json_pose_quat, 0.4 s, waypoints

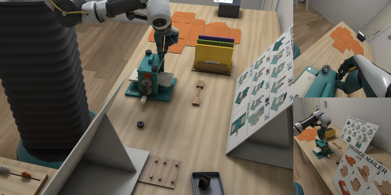R 559 -301 134, 0 0 -100, 29 96 0, 19, tips 15 27 124, 24 63 125, 6 59 126, -10 40 66, -21 39 59. Base. Camera 523 -1340 720, -2 79 -61, 100 1 -1
{"arm": {"position": [0.559, -0.301, 0.134], "rotation": [0.000, 0.149, 0.989, 0.001], "gripper": 0.019, "thumb": [0.015, 0.027, 0.124], "index": [0.024, 0.063, 0.125], "middle": [0.006, 0.059, 0.126], "ring": [-0.010, 0.040, 0.066], "little": [-0.021, 0.039, 0.059]}, "base": [0.000, 0.000, 0.000]}

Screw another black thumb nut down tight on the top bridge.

{"arm": {"position": [0.559, -0.302, 0.134], "rotation": [0.000, 0.521, 0.854, -0.001], "gripper": 0.001, "thumb": [0.016, 0.044, 0.120], "index": [0.022, 0.054, 0.123], "middle": [0.006, 0.051, 0.122], "ring": [-0.010, 0.040, 0.063], "little": [-0.021, 0.039, 0.057]}, "base": [0.000, 0.001, -0.001]}
